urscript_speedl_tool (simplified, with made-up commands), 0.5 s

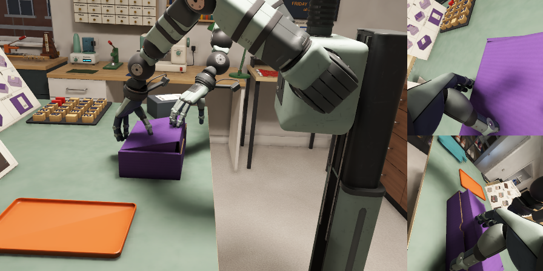R -25 332 965, -11 99 -6, -68 -12 -72, 81, tips 13 -11 103, 17 89 104, 3 89 105, -10 90 102. L -172 359 923, 30 94 -15, 83 -34 -44, 81, tips 14 8 103, 17 -88 105, 3 -89 105, -11 -90 102. Base. Camera 442, 2 36 93, 100 -5 0

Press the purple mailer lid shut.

right: speedl(in_tool([0.000, -0.003, 0.029, 0.00, 0.00, 0.00]), a=5)
right: rq_move(0)
right: set_thumb([0.000, 0.000, 0.000])
right: set_index([0.000, 0.000, 0.000])
right: set_middle([0.000, 0.000, 0.000])
right: set_ring([0.000, 0.000, 0.000])
left: speedl(in_tool([0.001, 0.000, 0.000, 0.00, 0.00, 0.00]), a=5)
left: rq_move(0)
left: set_thumb([-0.006, 0.008, 0.000])
left: set_index([0.000, 0.000, 0.000])
left: set_middle([0.000, 0.000, 0.000])
left: set_ring([0.000, 0.000, 0.000])
set_base([0.000, 0.000, 0.000])
